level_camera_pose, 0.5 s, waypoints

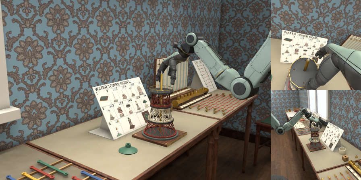R 165 282 1498, -23 96 -17, -48 4 87, 107, tips 19 -6 149, 31 119 150, 8 121 150, -13 49 80. Base. Camera 1348, 0 22 98, 100 -1 0
R541570624477596483452504587107t500500500i500500500m500500500r500500500 B500500500

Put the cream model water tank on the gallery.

R556587655494600493451503587105t500499500i500499500m500498500r500499500
